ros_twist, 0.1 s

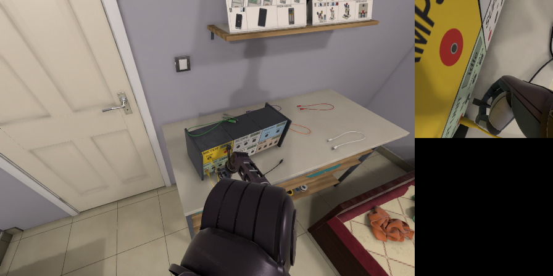R 250 -527 836, 79 28 -54, -42 -40 -82, 0, tips 14 29 90, 16 45 91, 5 38 53, -9 36 47, -18 35 43. Base. Head -65 44. Camera 83 -77 1561, 30 -64 -70, -91 -42 0

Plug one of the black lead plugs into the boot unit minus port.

twist: {linear: {x: 0.017, y: -0.009, z: 0.002}, angular: {x: 0.05, y: 0.02, z: -0.13}}
gripper: {position: 0.000}
thumb: {thumb_x: 0.000, thumb_y: 0.000, thumb_z: 0.000}
index: {index_x: 0.000, index_y: 0.000, index_z: 0.000}
middle: {middle_x: 0.000, middle_y: 0.000, middle_z: 0.000}
ring: {ring_x: 0.000, ring_y: 0.000, ring_z: 0.000}
little: {little_x: 0.000, little_y: 0.000, little_z: 0.000}
cmd_vel: {linear: {x: 0.000, y: 0.000}, angular: {z: 0.00}}
head: {pan: 0.00, tilt: 0.00}
